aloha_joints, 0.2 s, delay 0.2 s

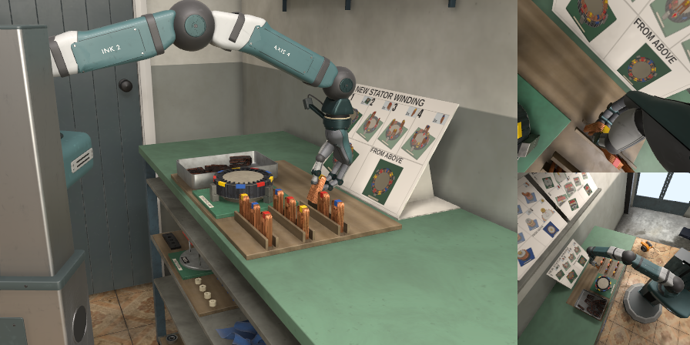R joints 69 67 50 63 -5, 292 -580 83, -26 55 -80, 34 -72 -60, 8, tips 15 35 123, 23 59 125, 6 59 124. Torso joints 716. Base. Camera -871 -470 462, 96 3 -29, 3 -100 -1
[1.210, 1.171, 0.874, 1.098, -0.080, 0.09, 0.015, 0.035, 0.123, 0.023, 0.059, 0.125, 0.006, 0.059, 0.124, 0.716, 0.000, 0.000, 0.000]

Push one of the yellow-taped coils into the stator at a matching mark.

[1.206, 1.058, 0.901, 1.182, -0.049, 0.00, 0.015, 0.040, 0.122, 0.023, 0.055, 0.124, 0.006, 0.056, 0.123, 0.716, 0.000, 0.000, 0.000]
